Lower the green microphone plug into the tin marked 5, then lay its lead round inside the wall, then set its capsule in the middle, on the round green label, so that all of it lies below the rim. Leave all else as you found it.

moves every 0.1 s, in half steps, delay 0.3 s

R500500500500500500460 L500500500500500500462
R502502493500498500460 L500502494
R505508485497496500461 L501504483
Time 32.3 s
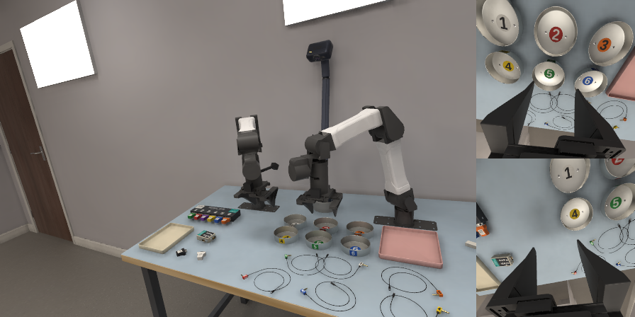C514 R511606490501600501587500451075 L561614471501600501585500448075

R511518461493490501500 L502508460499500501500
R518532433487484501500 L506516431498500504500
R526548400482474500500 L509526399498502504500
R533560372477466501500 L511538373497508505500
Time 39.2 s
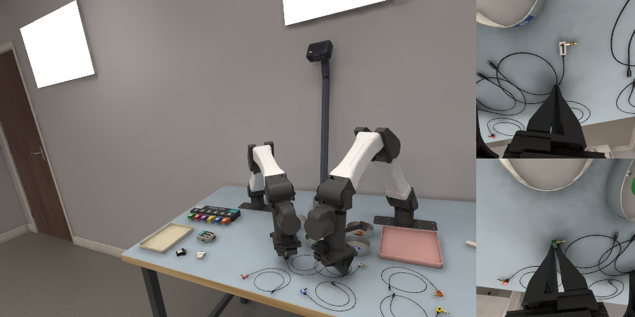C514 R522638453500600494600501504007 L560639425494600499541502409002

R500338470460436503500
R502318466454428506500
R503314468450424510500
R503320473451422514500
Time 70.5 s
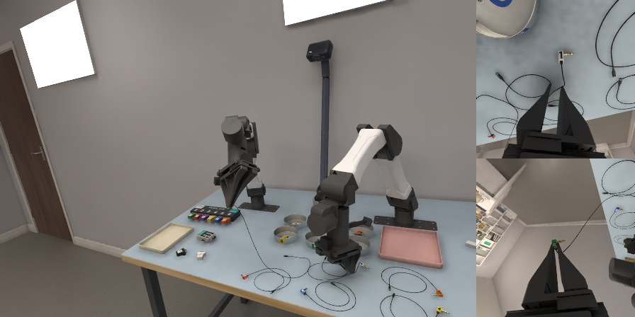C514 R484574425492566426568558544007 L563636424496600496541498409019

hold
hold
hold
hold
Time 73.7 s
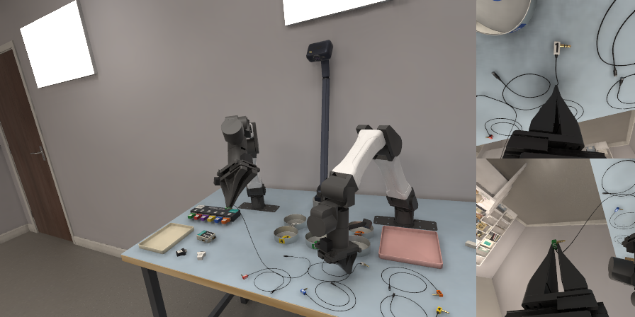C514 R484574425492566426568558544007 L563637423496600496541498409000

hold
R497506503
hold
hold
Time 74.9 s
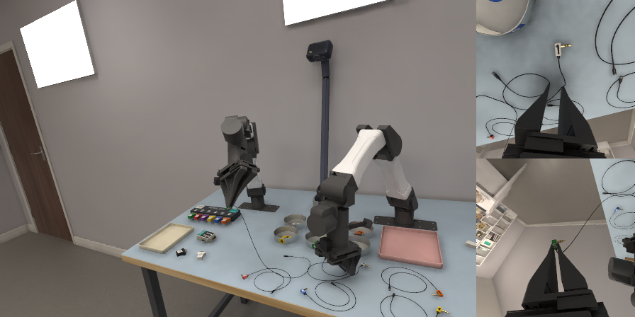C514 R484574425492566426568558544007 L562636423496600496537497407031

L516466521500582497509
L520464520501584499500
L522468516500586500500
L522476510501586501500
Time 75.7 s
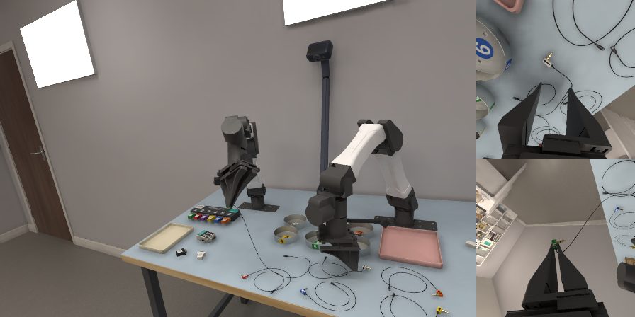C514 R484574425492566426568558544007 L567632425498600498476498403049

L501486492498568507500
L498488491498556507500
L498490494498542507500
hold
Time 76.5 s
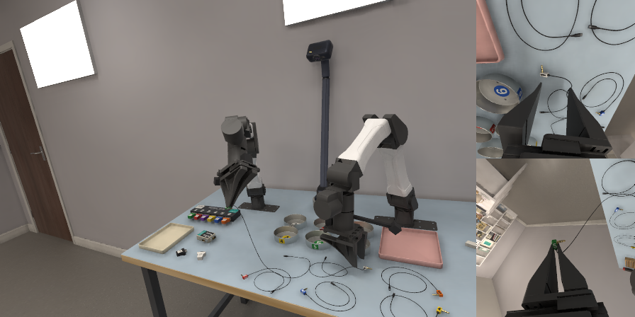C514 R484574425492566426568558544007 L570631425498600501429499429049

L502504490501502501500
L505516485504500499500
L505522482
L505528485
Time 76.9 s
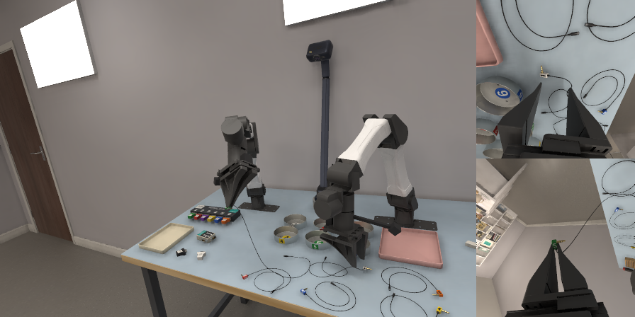C514 R484574425492566426568558544007 L570631425498600501427499431049

L499532490
L495530497
L494532500
L499534501
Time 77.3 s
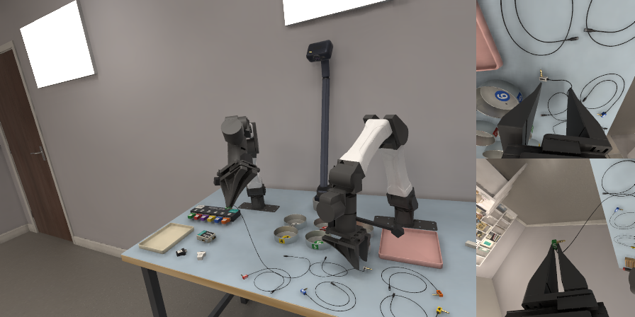C514 R484574425492566426568558544007 L572633423499600502428501431049

L500536503
L501532501
hold
hold
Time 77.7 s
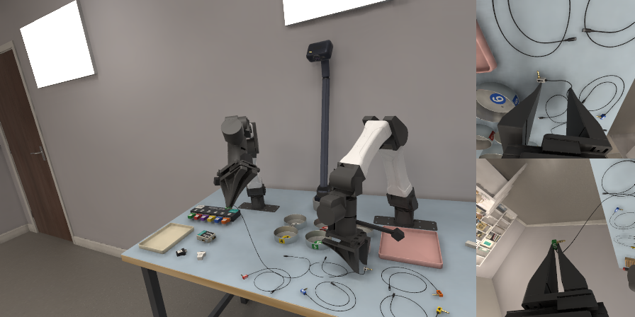C514 R484574425492566426568558544007 L571634423498600501428499431049

hold
hold
L504518504
hold
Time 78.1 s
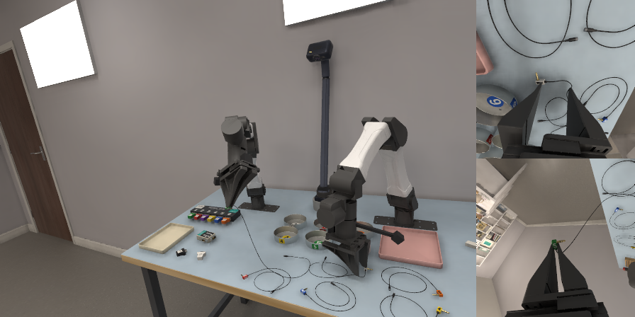C514 R484574425492566426568558544007 L571636422498600501428499431049

hold
hold
hold
hold
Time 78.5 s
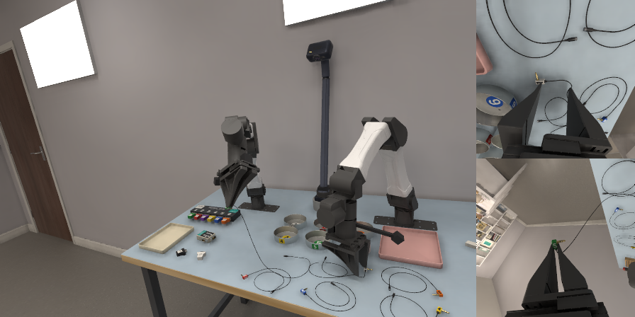C514 R484574425492566426568558544007 L571636422498600501428499431049

hold
hold
hold
hold
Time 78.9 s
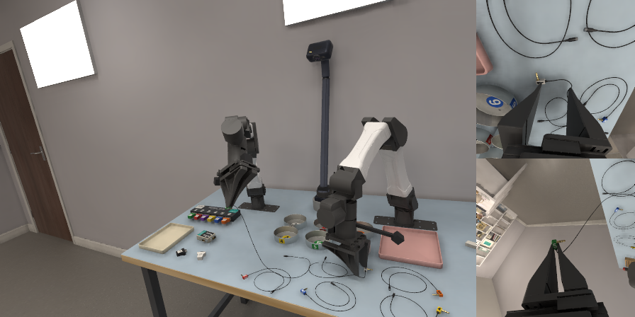C514 R484574425492566426568558544007 L571636422498600501428499431049

hold
L502522506
L502528506
L502534506
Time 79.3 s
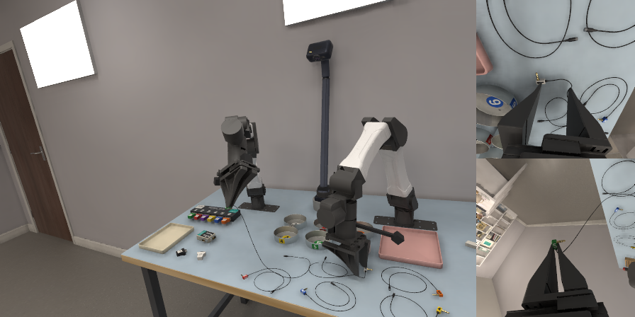C514 R484574425492566426568558544007 L571636422498600501428499431049

L501536504
L498536504
L498536504
L497536503
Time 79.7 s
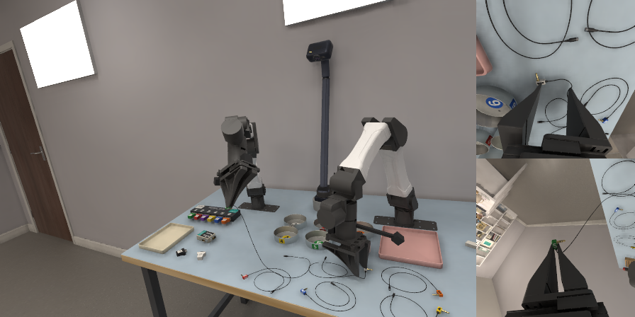C514 R484574425492566426568558544007 L571637423498600501428499431049

L496536498
L492536497
L488536492503500497506
L485536489
L486536491504500496507
L485536489
L488538492506500498506
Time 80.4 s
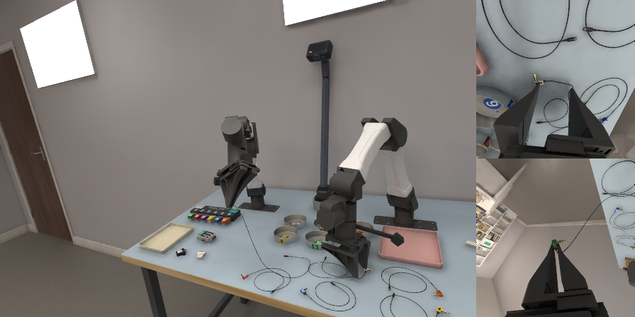C514 R484574425492566426568558544007 L570637422498600501428499431055

L485536489
L488536492504500499507
L488536492
hold
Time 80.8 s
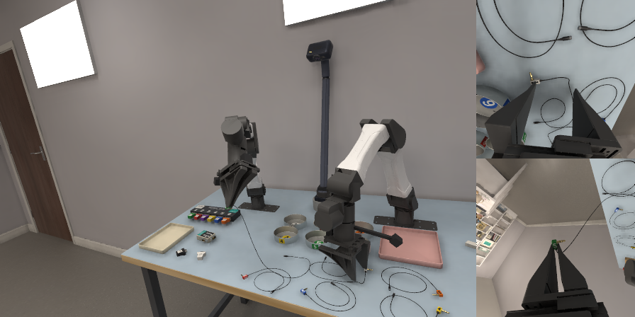C514 R484574425492566426568558544007 L569637421499600501428500431069

hold
L492528497504496502500
L492514497503492503500
L489490499501482504500
L480462504498470507500
L461430519498460510500
L440408537496456511460
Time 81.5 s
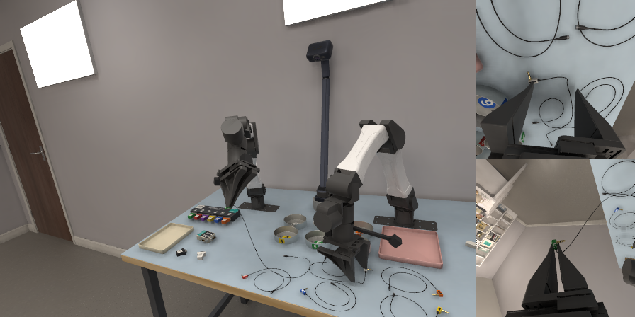C514 R484574425492566426568558544007 L568637420499600501429500430075

L417414563499460511460
L400432589499466508460
L394464604504472504474
L395498611506476498500
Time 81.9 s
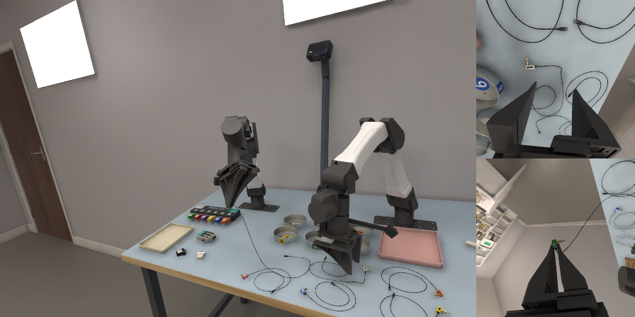C514 R484574425492566426568558544007 L560627422493600497440493420045

L400528610509478492500
L404542606508478491500
L405550598506476492500
L410554588503472492500
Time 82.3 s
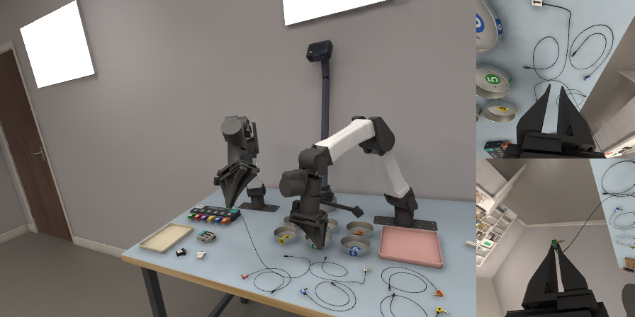C514 R484574425492566426568558544007 L542621436487599496447490416019

L423558573503468492500
L444558557502466490500
L472552538504468489500
L494540521502472490500
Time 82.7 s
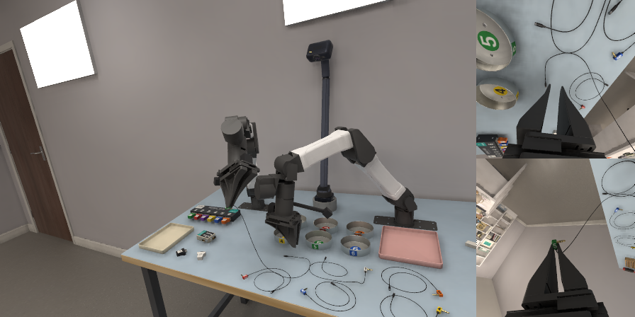C514 R484574425492566426568558544007 L526627450488599498453492412019

hold
hold
L503510500
L503510500499494496500
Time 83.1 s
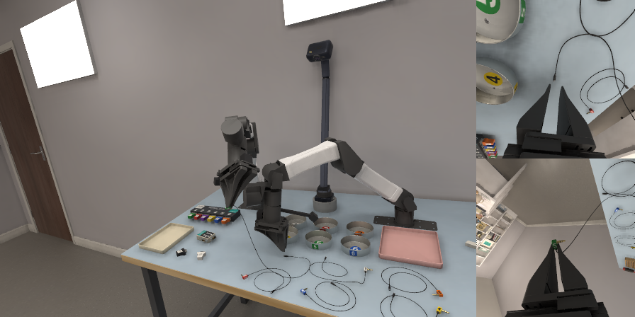C514 R484574425492566426568558544007 L522633455491600499464495407019

hold
L501512499
L496518498497496497500
L492526499499494499500
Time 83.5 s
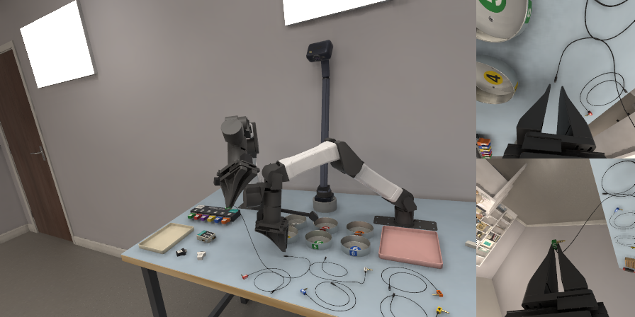C514 R484574425492566426568558544007 L522633455491600498466496406019

L492536499497492497500
L493544501
L494546500
L494544500
L497544500499496499500
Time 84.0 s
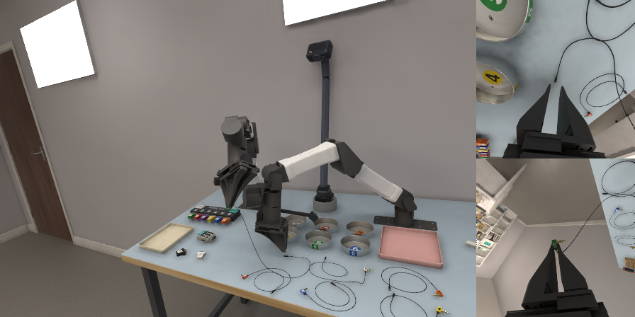C514 R484574425492566426568558544007 L522634455492600498468496405019

L499540501
L499534501
hold
hold
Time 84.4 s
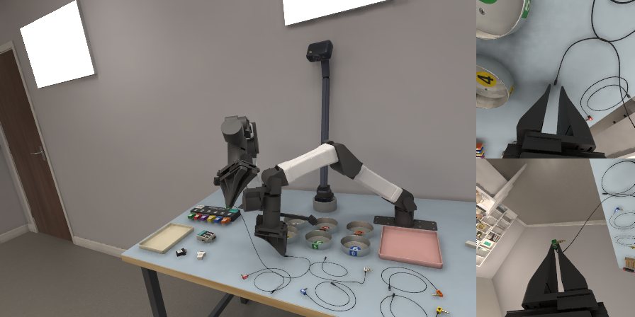C514 R484574425492566426568558544007 L521637455491600498469495405019

hold
L500506500499498501500
L500492497498498504500
L500490497498498507500
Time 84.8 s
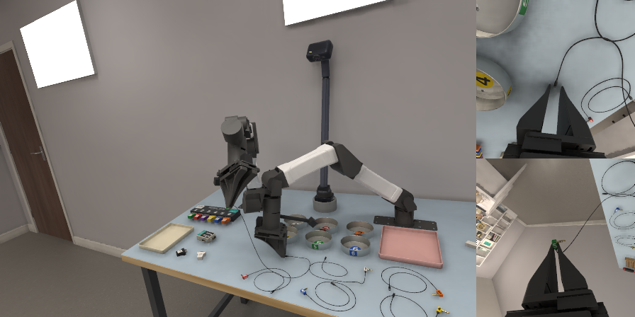C514 R484574425492566426568558544007 L521638455490599497470495405019

hold
L499490499
hold
hold
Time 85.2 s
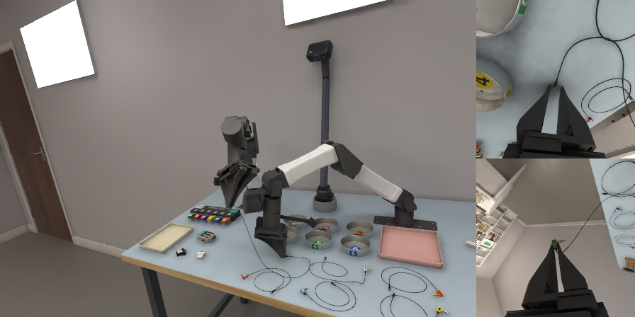C514 R484574425492566426568558544007 L521638455489599497470494405019

L499490499500498503487
hold
hold
hold
hold
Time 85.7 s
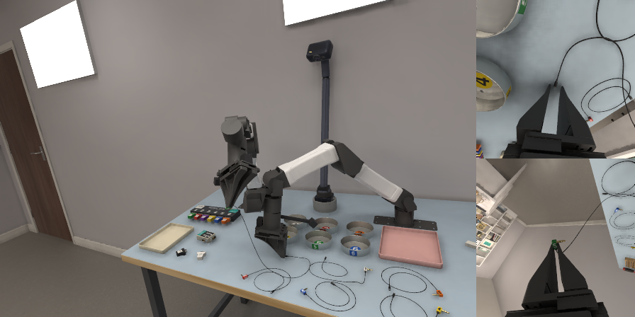C514 R484574425492566426568558544007 L521638455488599497470494405005

L500490500500498503497
hold
hold
R497504505503506495500 L500486500498500504507
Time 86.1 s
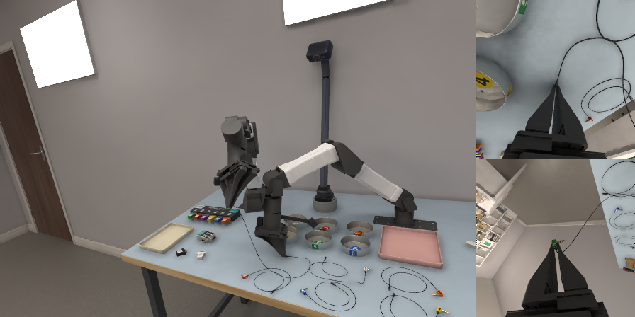C514 R484574425492566426568558544007 L521638455488599497470494405004

R495504510502510490500 L501478499498502507500
R494504521505520482500 L502462496495506512500
R494504532507530472500 L506442492493510519500
R496504549511540461500 L508418488490516525500
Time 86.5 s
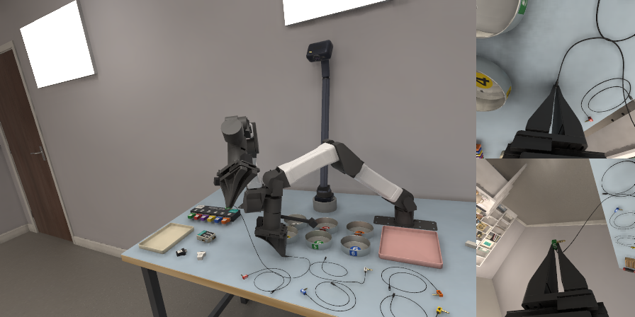C514 R484574426492567426569557544007 L521638455488599497470494405004

R499512559514550453500 L503398482487520533500
R507528574519556449500 L500386476483522539500
R516538585522558443500 L503384470482522540500
R528538592522562443500 L511388464481520538500
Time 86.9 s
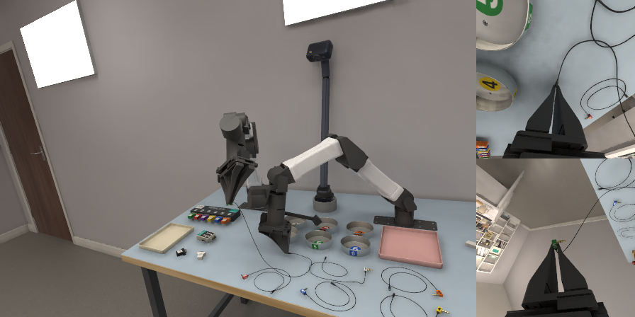C514 R484572430491568427581548534007 L525633455483599496467491406004

R536532601520562445500 L515392457479520537500
R549522606518564444500 L518392454478518538500
R557516607515566447500 L521390452476518537500
R567518603513566448500 L524384452474518537500
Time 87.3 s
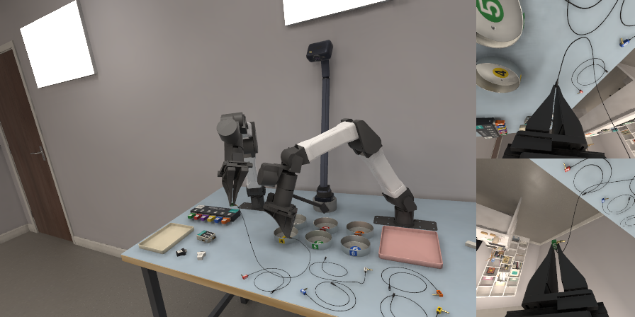C514 R486580439491578438596524516007 L527618452467594492461479410004

R579528601513568448500 L527380452471516536500
R592538598516566449500 L533376452468516536500
R605544592517566450500 L536374453467514535500
R611546581517566453500 L539374450464514535500
